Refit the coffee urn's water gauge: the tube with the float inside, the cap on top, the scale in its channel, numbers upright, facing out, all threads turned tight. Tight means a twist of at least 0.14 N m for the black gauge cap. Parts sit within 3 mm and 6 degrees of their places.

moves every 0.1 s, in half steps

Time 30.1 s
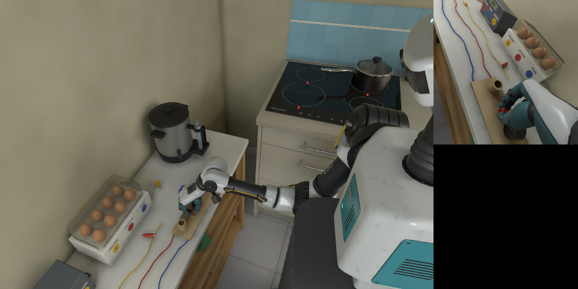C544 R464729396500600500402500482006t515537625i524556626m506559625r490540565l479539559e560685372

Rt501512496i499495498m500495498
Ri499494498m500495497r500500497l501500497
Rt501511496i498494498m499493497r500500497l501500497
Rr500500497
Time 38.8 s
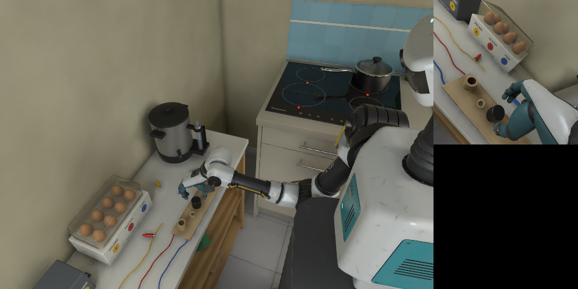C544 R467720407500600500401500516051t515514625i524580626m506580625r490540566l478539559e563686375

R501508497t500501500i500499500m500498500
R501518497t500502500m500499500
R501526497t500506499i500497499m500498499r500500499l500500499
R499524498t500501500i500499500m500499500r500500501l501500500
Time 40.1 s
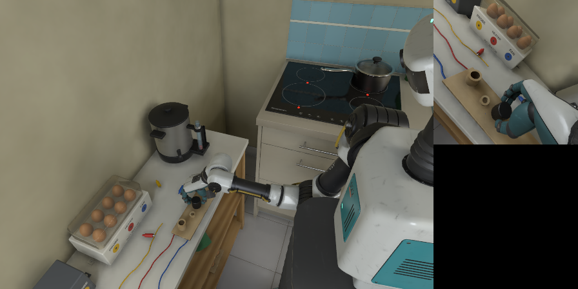C544 R467728407500600500401500516037t515521625i524573625m506573625r490540567l478539560e564686374

Rt500505500i500495500m500495500
Rt500505500i500495500m500495500
Rt500500499i500501500m500495500
Rt500506498i500498499m500498499r500500499l501500499
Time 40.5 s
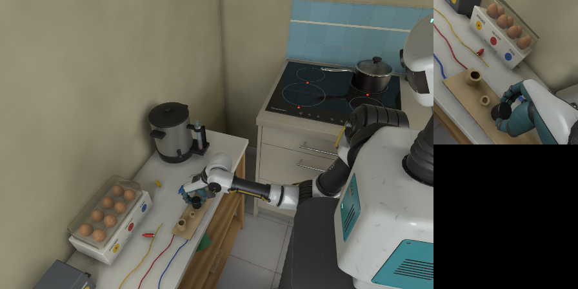C544 R467728407500600500401500516032t515522625i524570625m506568626r490540567l478539560e564686374

Rt501512497i499495499m500497498r500500497l501500497
Rm500497498
Rm500496498r500500497l501500497
Rt500510498m500495499r500500497l500500498
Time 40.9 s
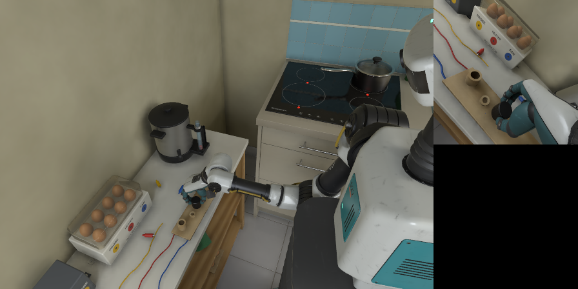C544 R467728407500600500401500516030t516525624i524569626m506569625r490540563l479539556e564686374

Rr500500497l500500498
Ri499494499r500500497l500500498
Rt500511498m500495498r500500497l500501498
Rl500501498
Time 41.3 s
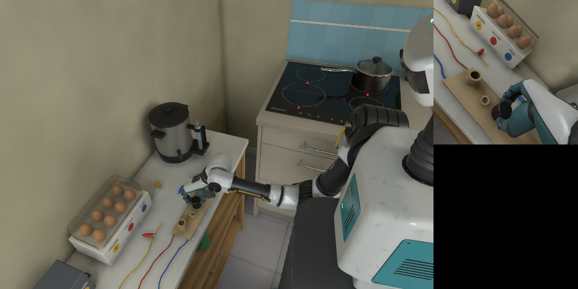C544 R467728407500600500401500516029t515525624i524569626m506569625r491540559l479540554e564686374

R501486497t501512498m500494498r500501497l500501498
R499468498l500501498
R500446512501498502500t501512497i499494498
R502434534500492500500r499501499l500501499
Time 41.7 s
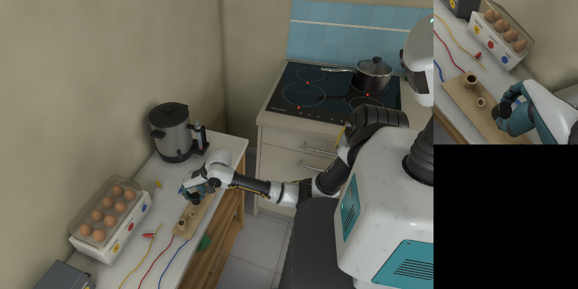C544 R467721409499600500401499515029t515525624i524569625m506569625r491541557l478541551e564686375

R501428557500488500500t501513497
R502426573500484500500t501514497i499493499r499502499
R504426581500482500500m500493498
R502428582500480500500
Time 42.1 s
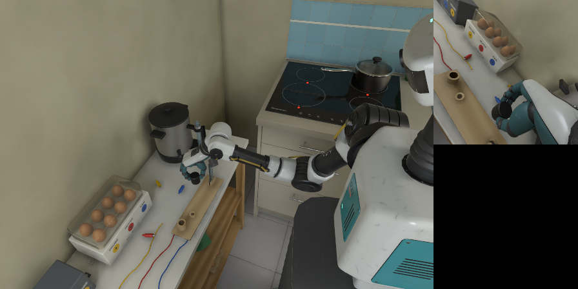C544 R468707424500600500400500503029t515525624i524569626m506569625r490543556l478542551e564680394

R502428582500482500500
R502428582500482500500
R502426582500482500500
R503426584500480500500
